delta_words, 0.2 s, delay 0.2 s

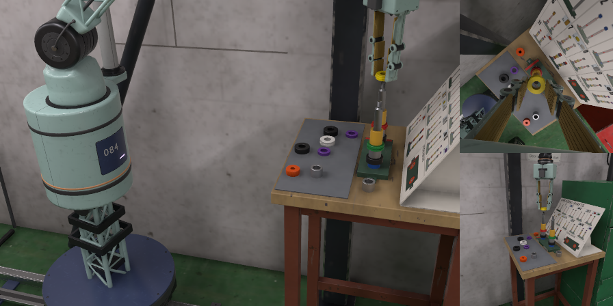R 381 548 1382, 0 100 0, 45 0 -89, 42. Base. Camera 1653, -3 49 87, 100 5 0

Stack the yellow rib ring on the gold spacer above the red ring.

R down 28 close 5
